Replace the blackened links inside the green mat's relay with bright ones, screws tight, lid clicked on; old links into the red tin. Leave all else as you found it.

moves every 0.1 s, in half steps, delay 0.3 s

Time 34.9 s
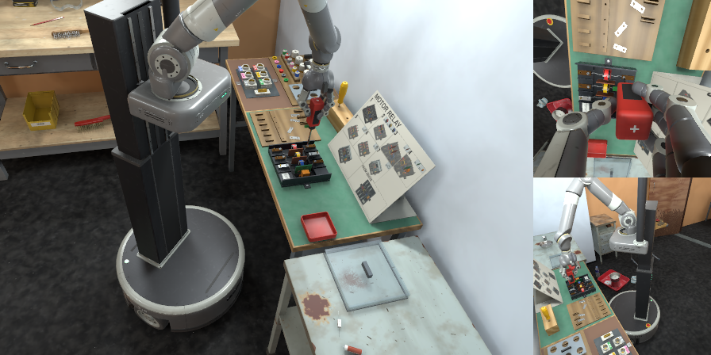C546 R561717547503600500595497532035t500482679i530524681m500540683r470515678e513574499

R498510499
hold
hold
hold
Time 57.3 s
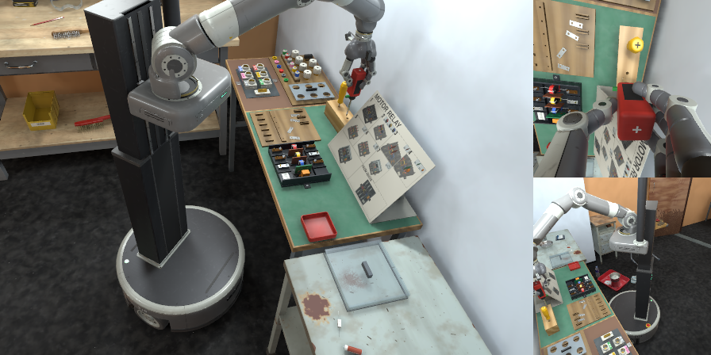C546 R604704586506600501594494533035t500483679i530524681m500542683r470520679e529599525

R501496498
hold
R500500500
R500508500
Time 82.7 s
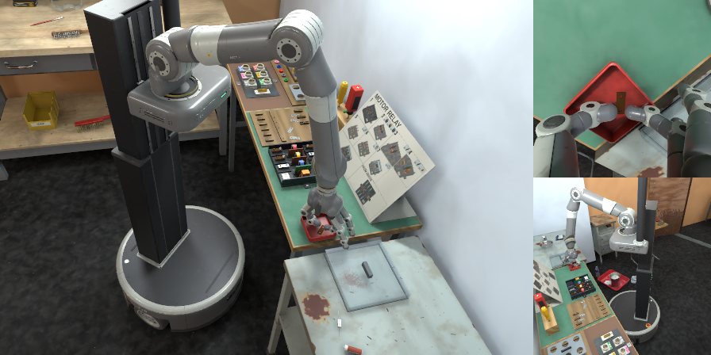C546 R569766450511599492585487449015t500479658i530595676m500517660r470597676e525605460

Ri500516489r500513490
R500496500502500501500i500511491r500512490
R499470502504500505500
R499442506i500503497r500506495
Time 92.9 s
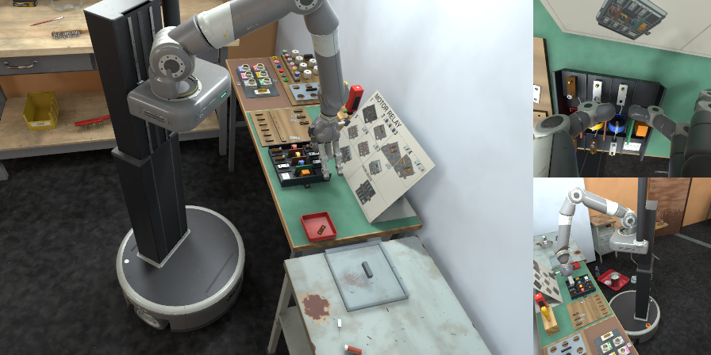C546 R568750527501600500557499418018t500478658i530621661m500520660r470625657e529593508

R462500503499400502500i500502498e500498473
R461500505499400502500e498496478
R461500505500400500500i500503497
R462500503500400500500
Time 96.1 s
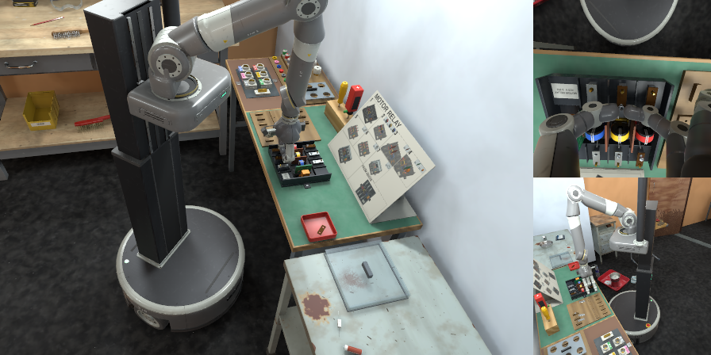C546 R538760530500600500475500597003t500485658i530619662m500511660r470621660e531596502

Rt500502497i500503497m500495496r500501499
Ri500501499r500499500
R500498500t500505498i500500499m500493497r500498501
R500490500t500505498i500499500m500492497r500499501
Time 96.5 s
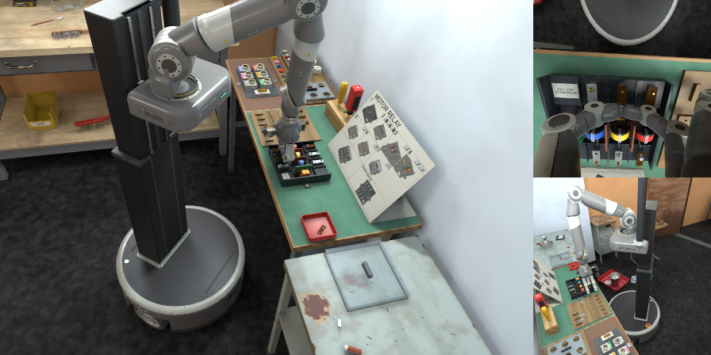C546 R538760530500600500475500597001t500485658i530618662m500510660r470620661e531596502

R500474500t500506497i500499500m500492496r500500499
R501460498500504500500i500501499m500491495r500501499
R508452497500528500500t500507496i500502498m500490494r500499501
R520454497500556500500i500502498r500492505
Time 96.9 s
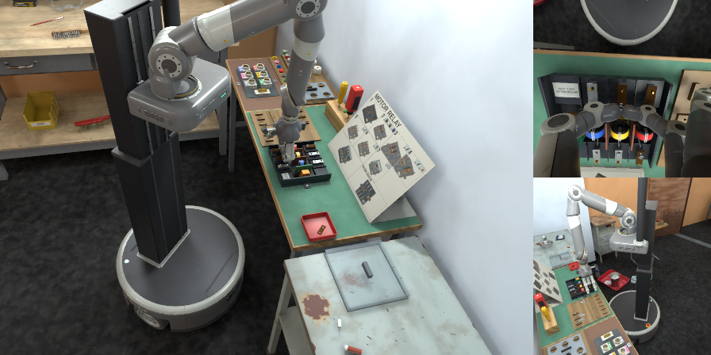C546 R538757530500600500475500597001t500485659i530613667m500509661r470616665e530594501

R526472498500576500500i500502499m500489494r500493505
R531492496500590500500t500508495i500502498m500488493
R533500497502594501500i500502498r500494504
R531500496502594501500t500509494i500501499m500487492
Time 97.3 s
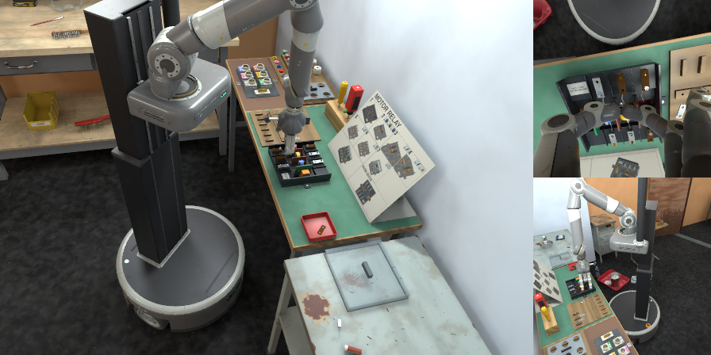C546 R542748530501600500514500599001t500485659i530609670m500509661r470610668e525587497

R532500494500594500500
R533500497500594500500t500510494i500503498m500486491r500496502
R533500497500592500500e503506506
R532500494500592500500i500503498r500497502
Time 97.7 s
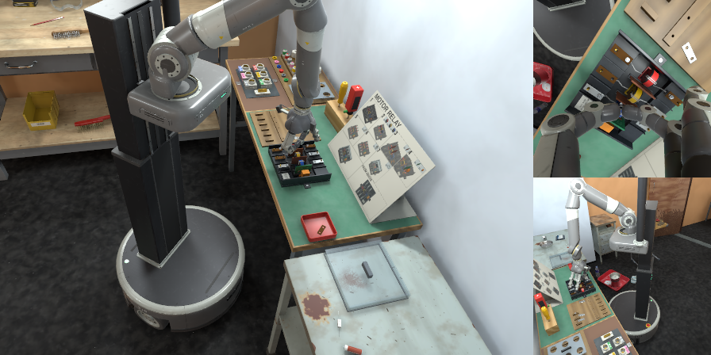C546 R550748529500600500583500556001t500485659i530605672m500509661r470605672e525587499

R532500494501594498500r500496502
R531500496501594498500
R533498497500594500500r500499500
R534500495500594500500r500498500
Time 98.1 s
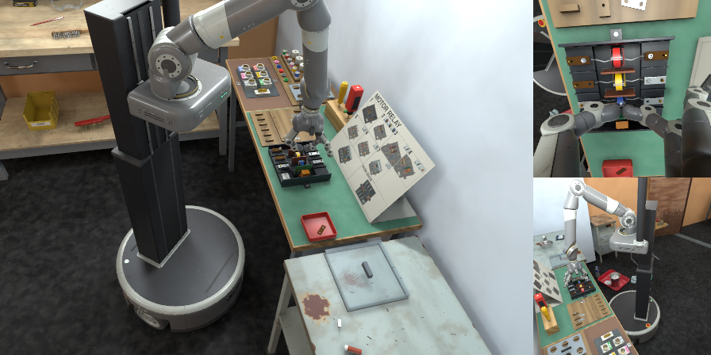C546 R557748528500600500599500486001t500486659i530605672m500509661r470600674e526588501

R532500494501594498500
R531502496501592498500r500496501
R529516497501582498500
R522534496500570500500e519532519
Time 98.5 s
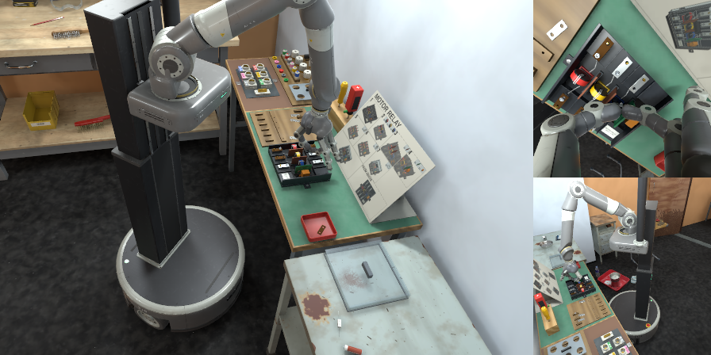C546 R564748527500600500570500428001t500486659i530605672m500509660r470597675e527589506

R513542497500540500500
R505538498500512500500
R500520500
hold
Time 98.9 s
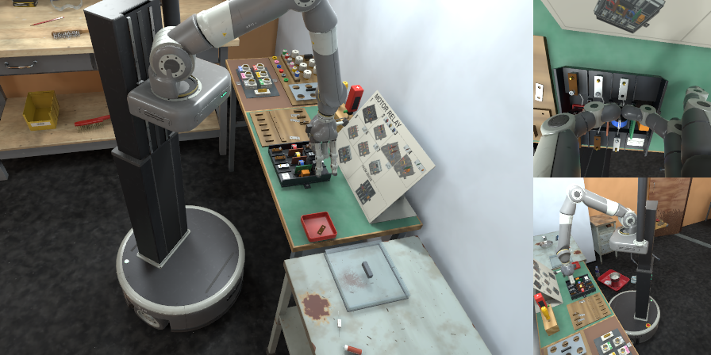C546 R569754526500600500526500403001t500486659i530605672m500509660r470595676e530595510

hold
R500504500
R500508500501500498500
R500510500
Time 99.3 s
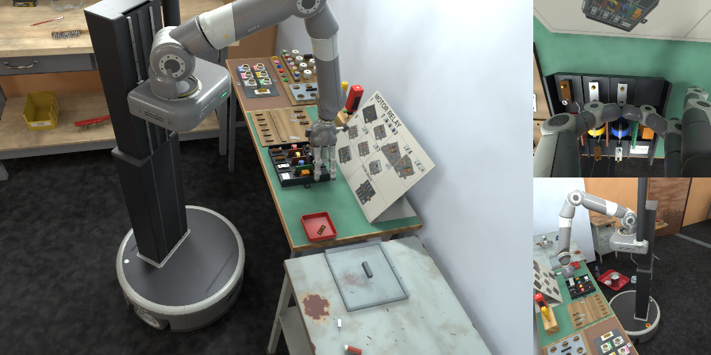C546 R569757526500600500525500403001t500486659i530605672m500509660r470595676e531598511

R498508499
hold
hold
hold
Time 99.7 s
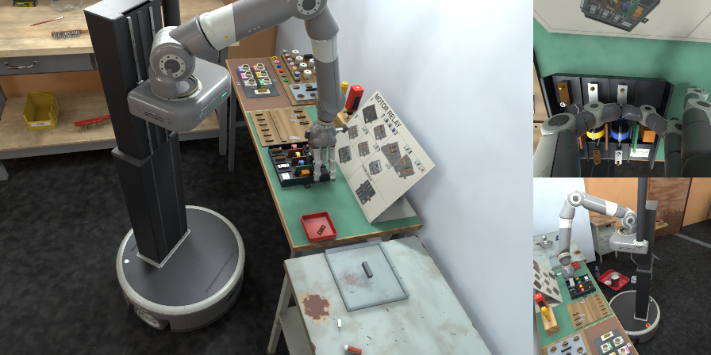C546 R569759526500600500525500403001t500486659i530605672m500509660r470595676e532599511

Rt500507496i500502499m500489494
Rt500502499i500501500m500496498
Rt500499500m500501500
Rt500498500m500502500
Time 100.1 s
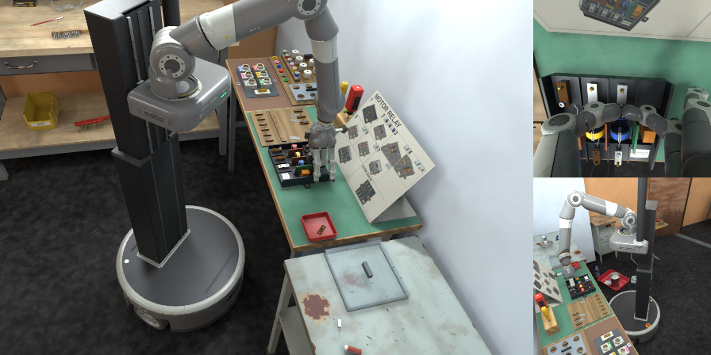C546 R569759526500600500525500403000t500486659i530605672m500510661r470595676e532599511

Rt500496500m500504500
Rt500495500m500505500
Rt500491500i500509494m500510500r500513493
Rt500493499i500515489r500520489
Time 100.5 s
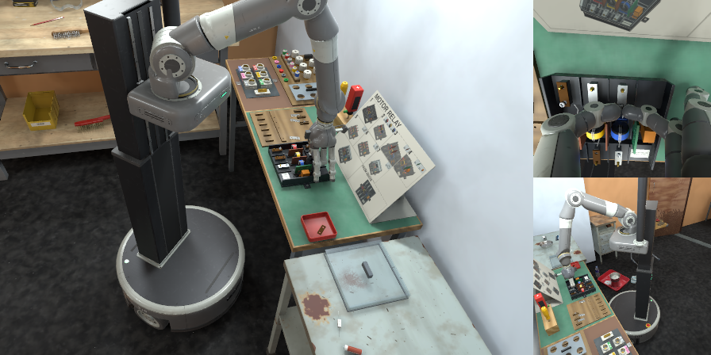C546 R569759526500600500525500403005t500484659i530605672m500512661r470595676e532599511

Ri500511492m500506499
Rt500498499i500506495r500517489
Ri500506494r500511492
Ri500508493r500509493
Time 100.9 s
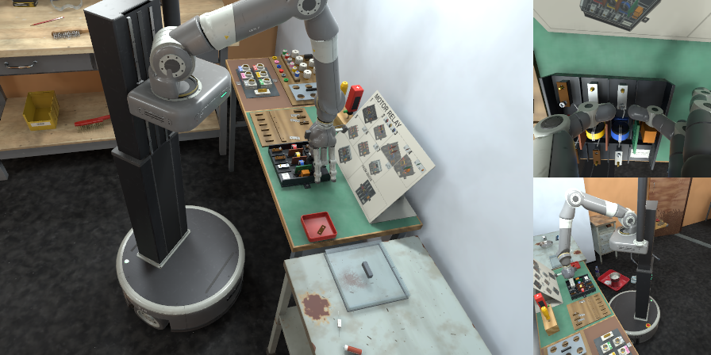C546 R569759526500600500525500403020t500477658i530616664m500521661r470612667e532599511

R500496500
R497468501500494500500
R493444501500482500500r500501499
R479454501500448500500
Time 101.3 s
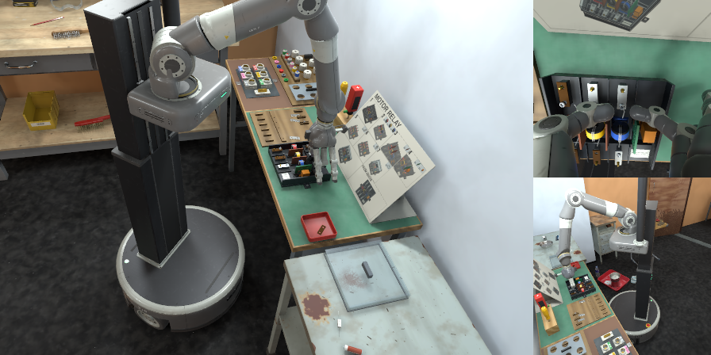C546 R569759526500600500525500403022t500476657i530624658m500521660r470624658e532599511

R465480502499416502500
R462496503497402501500
R463500506500400500500r500502498
R461500505500402500500e498496470
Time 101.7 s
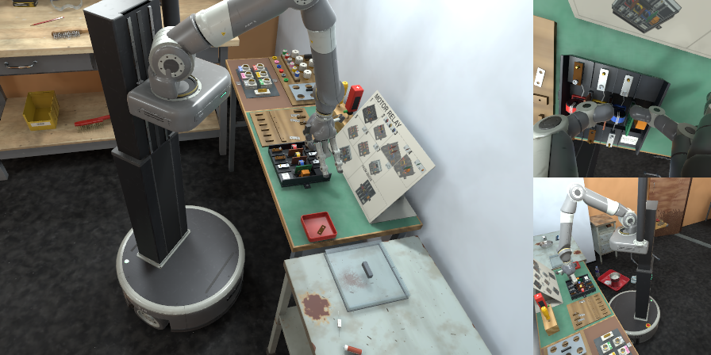C546 R564750526500600500560500420022t500476657i530625657m500521660r470623658e528591507

R461500502499402502500e498496474
R461500502499400502500e498496481
R462500503500402500500e498496483
R461500505500402500500
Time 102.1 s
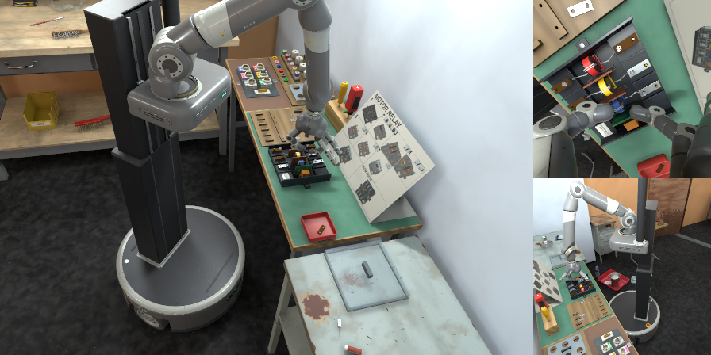C546 R556750527501600500599499486022t500476657i530625657m500521660r470623659e527589503

R462500503499402502500
R462500503499402502500
R461500502500402500500
R461500505500402500500
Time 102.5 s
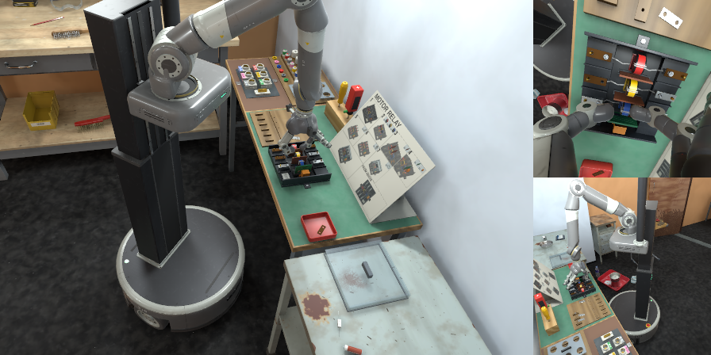C546 R547750528501600500580500560022t500476657i530625657m500521660r470623659e526588500

R461502505500402500500
R464510504500408500500
R467518503498420499500
R481530502497452501500e515522523
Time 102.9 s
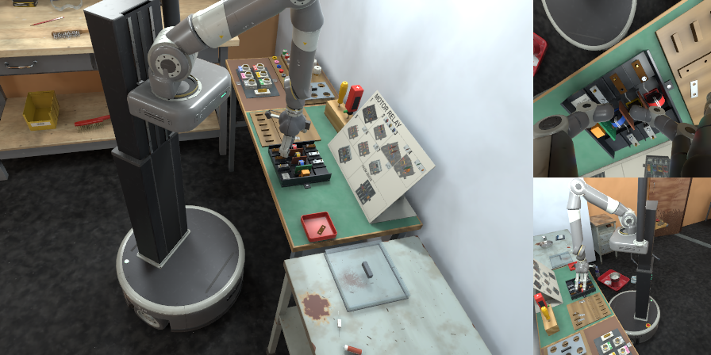C546 R538750529500600501506499600022t500476657i530625657m500521660r470623659e525587500

R493536501499484502500e520532513
R498524499500498500500e512520511
Re503506506
R500500500
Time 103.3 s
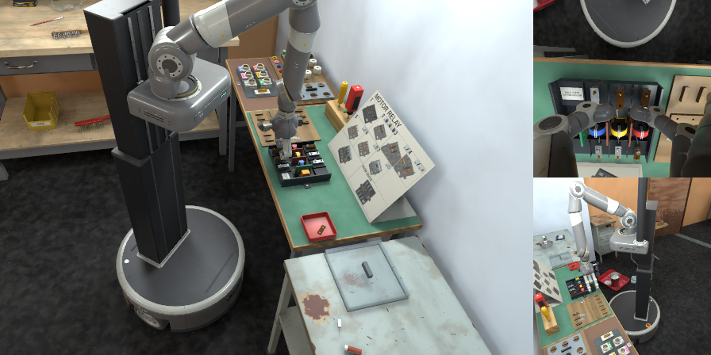C546 R534756530500600500475500597022t500476657i530625657m500521660r470623659e528591505

hold
R501502498
R500514500
R500526500
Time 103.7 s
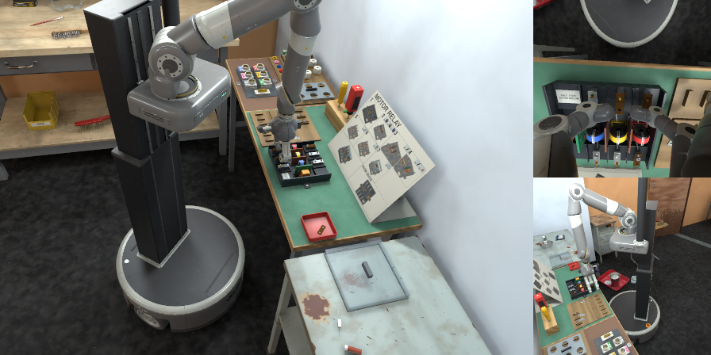C546 R534757530500600500475500597022t500476657i530625657m500521660r470623659e529592506

R502520501
hold
hold
hold
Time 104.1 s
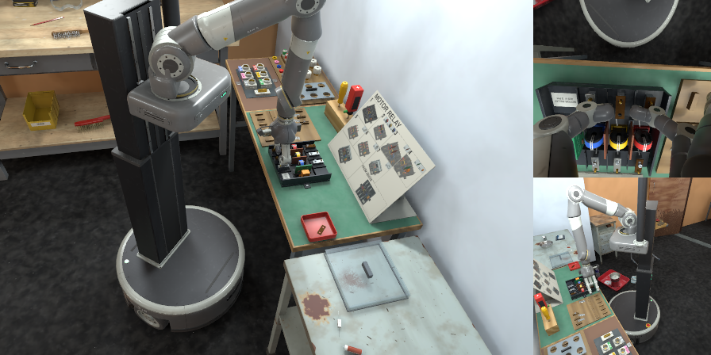C546 R534761530500600500475500597022t500476657i530625657m500521660r470623659e531596506

Rt500504500m500496500r500502498
Rt500505500m500495500
hold
Rt500504500m500495500
